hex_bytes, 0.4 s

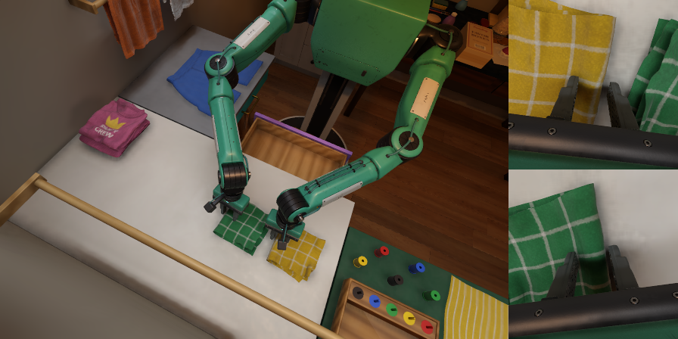R -8 861 307, -3 98 -19, -85 7 52, 38. L 161 863 227, -2 98 -19, -90 7 44, 36. Base. Camera 1664, 8 87 49, 100 -9 0

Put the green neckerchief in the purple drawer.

7F37EF805800800800AEA7FD7FB810800800800ACE800800800
